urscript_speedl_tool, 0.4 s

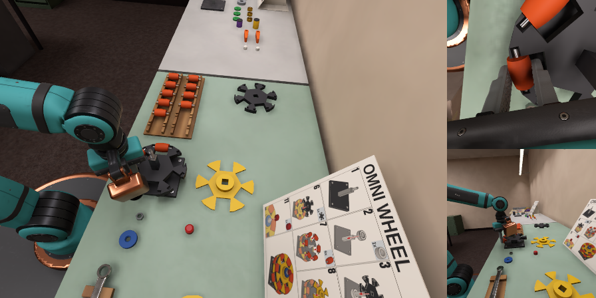R -224 534 304, 0 100 0, 90 0 43, 26. Camera 581, 4 80 60, 100 -5 0

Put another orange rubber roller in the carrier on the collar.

speedl(in_tool([0.002, 0.001, 0.002, 0.00, 0.00, 0.00]), a=5)
rq_move(161)
